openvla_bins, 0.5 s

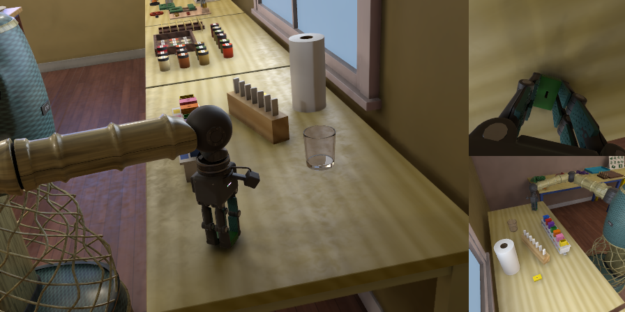R -23 155 990, 10 89 45, -45 44 -77, 30. Camera 604, -11 -89 -45

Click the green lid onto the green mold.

114 58 150 126 112 121 47
